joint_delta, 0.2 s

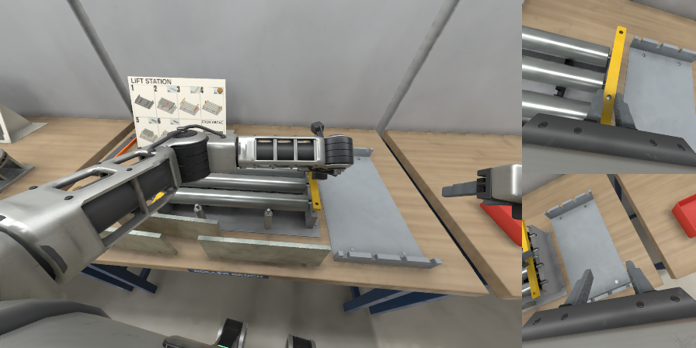R joints 9 68 7 135 -119 93 42, 400 -342 231, 55 -4 -84, -7 -100 0, 60. L joints 73 -1 -88 77 -145 85 86, 545 -62 116, 61 7 -79, 12 -99 0, 20. Torso joints 432. Base. Head 11 46. Camera 119 16 502, 68 14 -72, 20 -98 0

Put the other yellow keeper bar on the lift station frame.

R498500502501500500500500 L494497494498490500510480 B500500500
